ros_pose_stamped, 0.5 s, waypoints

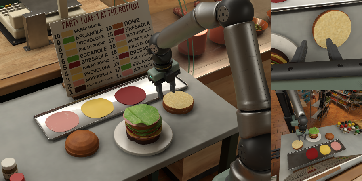R -7 -503 88, -16 0 -99, -99 1 16, 44. Camera 820 605 1070, -43 -69 -58, -84 53 -1
pose: {position: {x: -0.0075, y: -0.5027, z: 0.0877}, orientation: {x: 0.703, y: -0.707, z: -0.056, w: 0.057}}
gripper: {position: 0.0439}

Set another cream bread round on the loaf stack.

pose: {position: {x: -0.0141, y: -0.5056, z: 0.0777}, orientation: {x: 0.702, y: -0.707, z: -0.055, w: 0.059}}
